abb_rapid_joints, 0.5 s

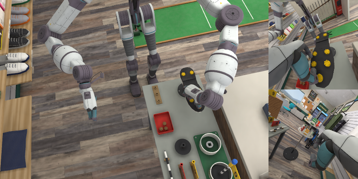R joints 16 53 -9 118 19 -56 39, 665 -415 991, 36 -7 -93, 93 -7 37, 13, tips 24 35 134, 26 82 136, 9 54 93. L joints 87 27 -90 63 115 -99 -121, 698 136 941, -3 -2 -100, 92 38 -3, 30, tips 21 -21 132, 25 -88 135, 8 -55 92. Torso joints 548. Base. Camera 1260 -233 2255, -48 5 -88, 25 97 -8
T_ROB_R: MoveAbsJ [15.5,52.9,-8.7,118.1,19.3,-55.8,39.2], vmax, fine, tool0;
T_ROB_R: g_MoveTo 13.0;
T_ROB_R: Set_thumb [24.5,34.5,133.6];
T_ROB_R: Set_index [25.6,81.8,135.7];
T_ROB_R: Set_middle [8.7,54.1,92.7];
T_ROB_L: MoveAbsJ [87.3,26.8,-89.6,62.8,114.7,-99.1,-121.5], vmax, fine, tool0;
T_ROB_L: g_MoveTo 29.6;
T_ROB_L: Set_thumb [20.7,-21.4,132.1];
T_ROB_L: Set_index [25.1,-88.2,135.4];
T_ROB_L: Set_middle [8.4,-54.7,92.5];
Set_torso [547.9];
Set_base [0.0,0.0,0.0];

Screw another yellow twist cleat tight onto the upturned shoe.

T_ROB_R: MoveAbsJ [15.5,52.9,-8.7,118.2,19.2,-55.9,39.3], vmax, fine, tool0;
T_ROB_R: g_MoveTo 13.3;
T_ROB_R: Set_thumb [24.4,34.6,133.7];
T_ROB_R: Set_index [25.5,80.9,135.6];
T_ROB_R: Set_middle [8.7,54.1,92.5];
T_ROB_L: MoveAbsJ [89.0,38.9,-86.3,81.5,115.2,-81.6,-100.5], vmax, fine, tool0;
T_ROB_L: g_MoveTo 23.2;
T_ROB_L: Set_thumb [24.0,-27.9,133.3];
T_ROB_L: Set_index [25.0,-88.4,135.3];
T_ROB_L: Set_middle [8.0,-54.7,92.8];
Set_base [-0.1,0.0,0.0];
